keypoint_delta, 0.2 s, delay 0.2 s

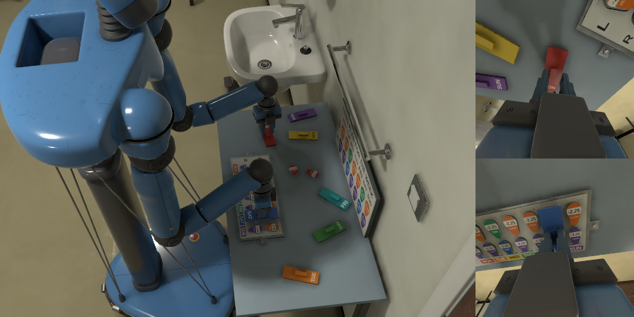R 24 1393 884, 0 100 0, 10 0 -100, 13. L 56 1398 1251, 0 100 0, -96 0 -29, 26. Base. Camera 1440, -3 78 62, 100 4 0

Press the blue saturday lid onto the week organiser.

R500506500500500497499500506 L502502505500501502501501499 B500500500
